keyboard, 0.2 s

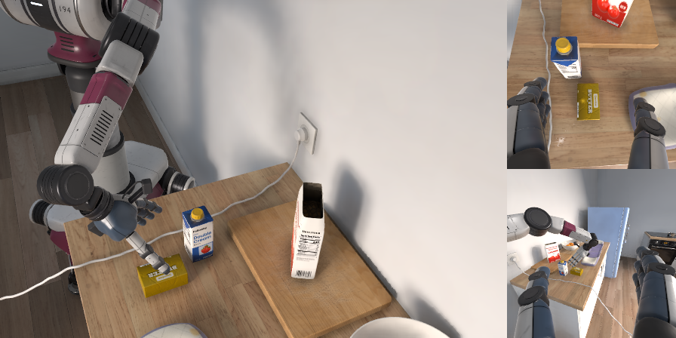R -602 477 943, 69 7 -72, -72 -10 -69, 126, tips 0 -75 145, 23 74 147, 0 74 147, -23 74 147. L -165 764 656, 56 80 20, 35 -1 -94, 126, tips 0 76 145, 23 -74 147, 0 -74 147, -23 -74 146. Camera 1812, 3 65 76, 100 -5 0

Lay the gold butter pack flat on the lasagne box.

L> a9 f33 s3 q3
